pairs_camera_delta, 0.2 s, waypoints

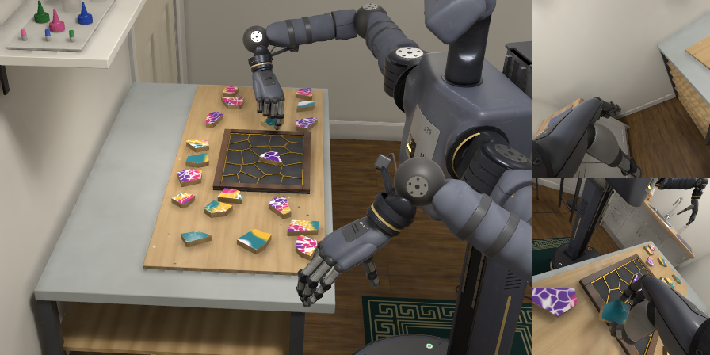R 20 -156 2019, -1 84 55, 34 52 -79, 25, tips 15 19 124, 15 74 125, 6 45 63, -10 42 56, -22 41 51. L 117 173 1187, -1 84 54, 98 -10 17, 96, tips 15 12 123, 21 -106 124, 4 -106 125, -13 -107 122, -28 -104 102. Base. Camera 1867, 1 -84 -54

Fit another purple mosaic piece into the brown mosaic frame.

R: position x=+10 y=+20 z=-24 rotation rx=+0.3 ry=-32.6 rz=-21.4 grip=-15 thumb thumb_x=+1 thumb_y=+11 thumb_z=-2 index index_x=+1 index_y=-12 index_z=-2 middle middle_x=+0 middle_y=+0 middle_z=+0 ring ring_x=+1 ring_y=-1 ring_z=+1 little little_x=+1 little_y=-1 little_z=+1 | L: position x=+0 y=+0 z=+0 rotation rx=+0.0 ry=+0.0 rz=+0.1 | base forward=+0 left=+0 turn_left=+0.0
